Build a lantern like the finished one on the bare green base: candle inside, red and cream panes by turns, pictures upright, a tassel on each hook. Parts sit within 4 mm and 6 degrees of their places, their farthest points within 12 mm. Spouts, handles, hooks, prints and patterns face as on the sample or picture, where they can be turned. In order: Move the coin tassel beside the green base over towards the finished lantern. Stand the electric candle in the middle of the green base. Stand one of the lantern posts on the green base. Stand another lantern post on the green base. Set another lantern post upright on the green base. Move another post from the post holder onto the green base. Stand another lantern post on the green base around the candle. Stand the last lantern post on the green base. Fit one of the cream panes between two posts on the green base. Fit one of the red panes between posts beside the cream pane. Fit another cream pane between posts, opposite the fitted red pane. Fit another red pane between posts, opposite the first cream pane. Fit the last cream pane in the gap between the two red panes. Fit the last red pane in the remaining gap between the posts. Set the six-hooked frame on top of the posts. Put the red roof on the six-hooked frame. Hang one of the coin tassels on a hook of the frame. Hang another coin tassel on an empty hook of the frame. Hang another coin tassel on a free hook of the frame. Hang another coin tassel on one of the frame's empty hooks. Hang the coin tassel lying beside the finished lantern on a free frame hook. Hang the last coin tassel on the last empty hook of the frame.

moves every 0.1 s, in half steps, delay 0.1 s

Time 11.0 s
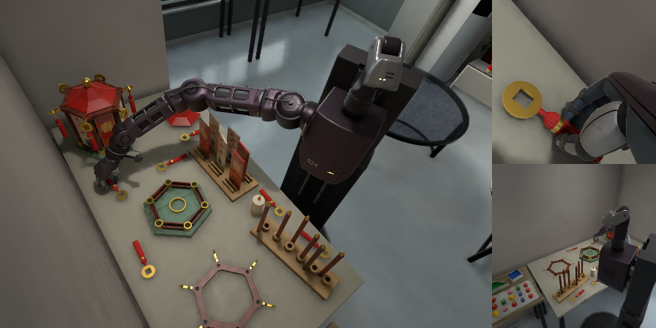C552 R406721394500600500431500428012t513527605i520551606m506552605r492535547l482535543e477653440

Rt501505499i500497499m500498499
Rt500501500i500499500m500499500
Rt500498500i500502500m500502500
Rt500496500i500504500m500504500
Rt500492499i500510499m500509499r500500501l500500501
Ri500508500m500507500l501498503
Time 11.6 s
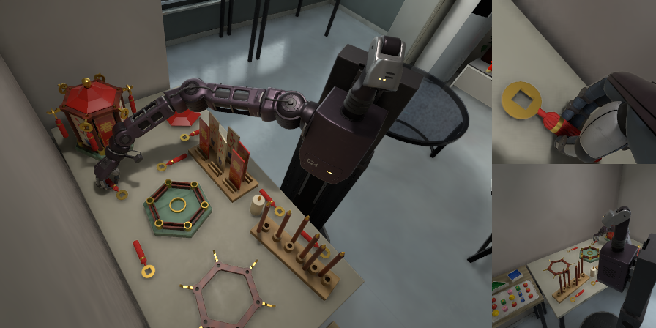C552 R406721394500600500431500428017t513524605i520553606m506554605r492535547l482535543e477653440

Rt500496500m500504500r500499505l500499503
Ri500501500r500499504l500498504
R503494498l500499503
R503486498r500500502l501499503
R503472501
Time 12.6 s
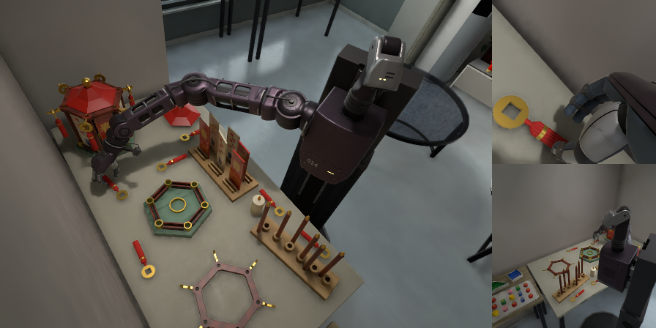C552 R407712394500600500431500428030t513518605i520561605m506561605r492534555l482533550e477649443

hold
hold
R502488499t500488500i500511500m500511500
R502476499t500487500i500513500m500513500
R503458501
R504448499
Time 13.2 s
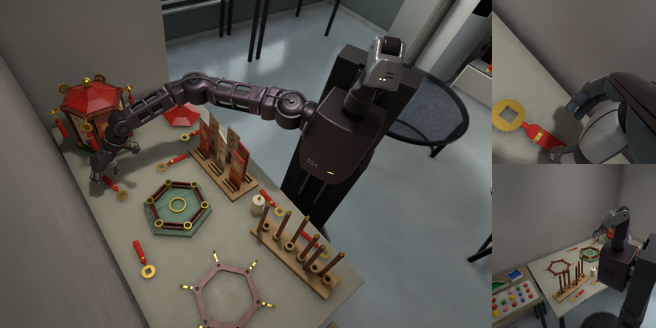C552 R406710394500600500431500428040t513513605i520566606m506566605r492534555l482533550e477648443

R503452498
R502464499
R502482499
hold
hold
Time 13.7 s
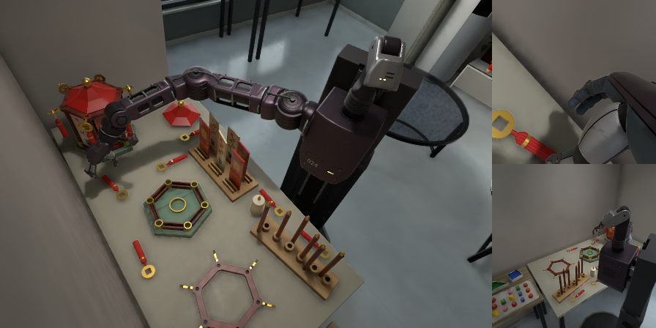C552 R407700394500600500431500428056t513505605i520574605m506574605r492534555l482533550e478645446

hold
R503494501e499494498
R503486501e499486498
R502476499e499476498
R503466498e499468498
R503458498e499464498
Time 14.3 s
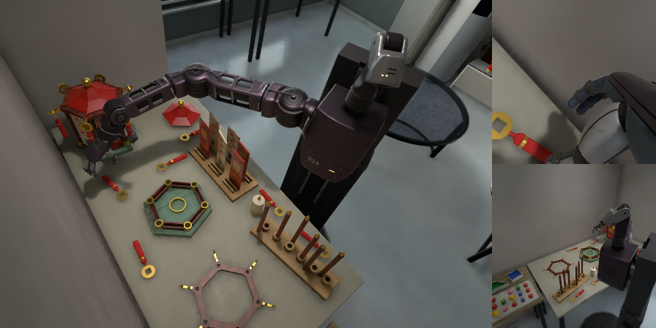C552 R406697394500600500431500428056t513505605i520574605m506574605r492534555l482533550e478643446

R503450501e500460500
R503448501e500458500
R503452501e499458498
R503454498e499458498
R502458499e499458498
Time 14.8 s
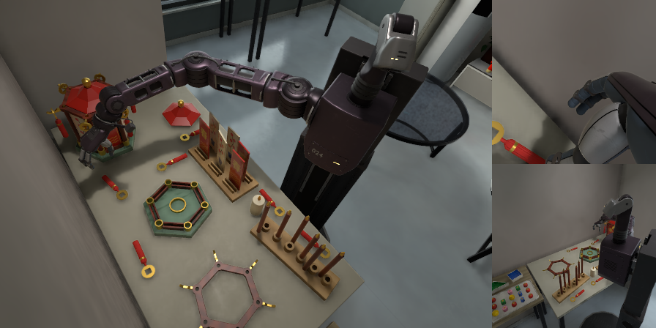C552 R407686394500600500431500428056t513505605i520574605m506574605r492534555l482533550e478633446

R503460498e499460498
R502462499e501462497
R502456499e499462498
R502458499e499462498
R504464499e499466498
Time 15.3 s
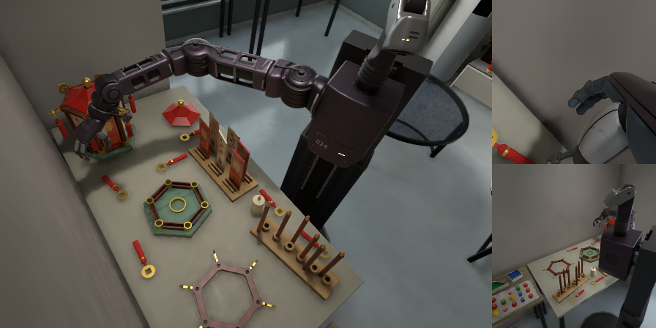C552 R406675394500600500431500428056t513505605i520574605m506574605r492534555l482533550e478622446

R504466499e499468498
R503466501e499466498
R502462499e499464498
R503462498e501464497
R503460498e499462498
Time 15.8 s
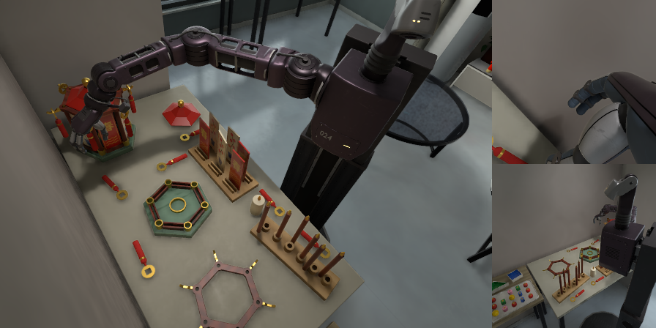C552 R407667394500600500431500428056t513505605i520574605m506574605r492534555l482533550e478614446

R503460501e499462498
R502460499e499464498
R503464498e501466497
R503464498e499464498
R503464501e499464498
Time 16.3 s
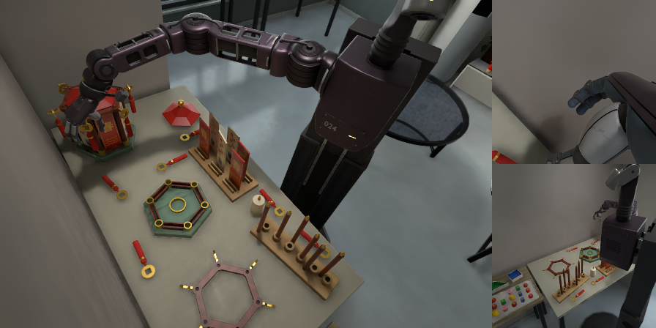C552 R407657394500600500431500428056t513505605i520574605m506574605r492534555l482533550e478604446

R503462501e499466498
R503464501e499468498
R503466498e499468498
R503466498e499468496
R503462498e499464498
